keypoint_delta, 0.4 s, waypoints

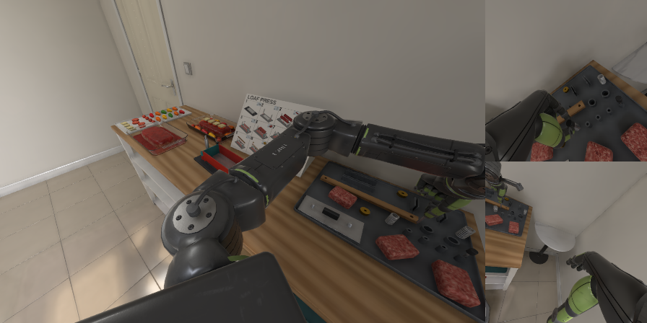R 338 133 -272, 0 100 0, 94 0 33, 96, tips 15 -12 123, 21 106 124, 4 106 125, -13 107 122, -28 104 102. L 494 363 262, 1 100 0, -66 1 -75, 2, tips 15 -34 124, 17 -57 125, 7 -45 63, -10 -43 56, -22 -42 51. Base. Head 71 37. Camera 498, 0 60 80, 100 0 0

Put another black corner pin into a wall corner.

R500500500500500499500500499t500500500 L400486557501500504495500497t504483494i502517493m500500501r500500500l500500500 B500500500
